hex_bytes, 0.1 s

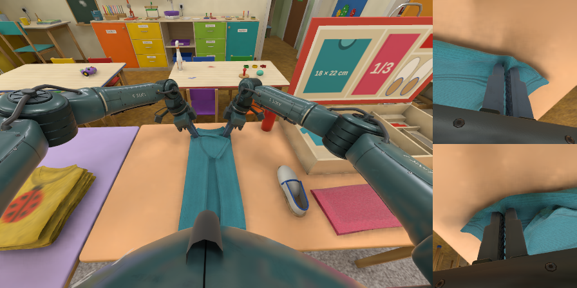R 40 428 489, -34 94 0, 5 2 -100, 4. L -87 428 485, 35 94 3, -5 -1 100, 5. Base. Head -3 45. Camera 446, 0 71 71, 100 0 0

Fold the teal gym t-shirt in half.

8077EF7FE7F97F6803DFD8018157FA8017F57FCEC1800800800800800
